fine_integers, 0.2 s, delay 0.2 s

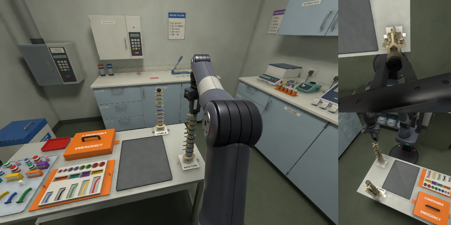R 540 -110 407, 0 0 -100, 20 -98 0, 30. Base. Head -12 32. Camera 28 134 740, 83 -18 -53, -21 -98 0
53956,-10983,40730,-31252,-3138,-32,3002,0,0,0,-2166,5590

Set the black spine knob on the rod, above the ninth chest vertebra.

53957,-10714,40392,-31255,-3125,92,2124,-3,0,-1,-2162,5592
